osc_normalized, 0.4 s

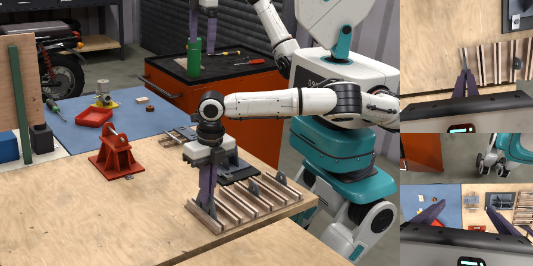R 377 -341 1178, 0 0 -100, 0 100 0, 128. L 596 178 918, 0 0 -100, -99 -16 0, 6. Camera 1067 1069 1583, -40 -81 -43, -90 43 4

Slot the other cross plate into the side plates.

[0.000, 0.000, 0.000, 0.000, 0.000, 0.000, -1.00, -0.007, -0.018, 0.193, 0.001, 0.010, -0.187, 1.00]
